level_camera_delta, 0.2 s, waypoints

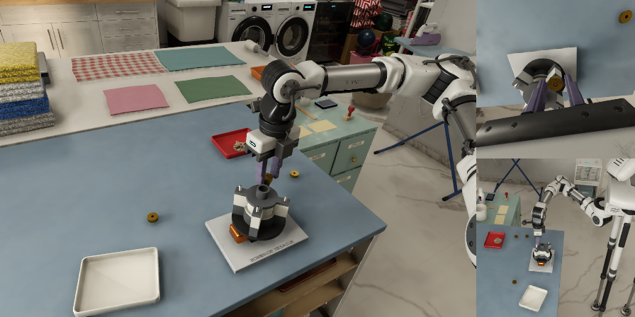R 99 441 535, 1 100 0, 80 -1 60, 33. Base. Camera 582, 4 60 80, 100 -7 0

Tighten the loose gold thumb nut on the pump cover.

R500500500500501500467 B500500500
